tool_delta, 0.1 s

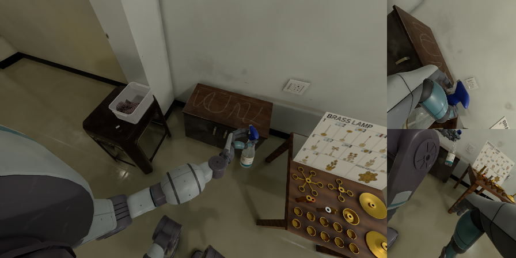R 226 872 -282, 0 100 0, 50 0 87, 119, tips 21 -14 152, 30 130 154, 6 130 155. L 302 671 365, 98 -3 19, 17 -29 -94, 36, tips 21 -31 153, 29 -100 155, 5 -76 155. Base. Head 30 58. Camera 1213, 0 85 53, 100 0 0

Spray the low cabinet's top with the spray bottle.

R500500500t500500500i500500500m500500500 L451510534490495499485t506488498i500507499m500506498 B500500500 E499500
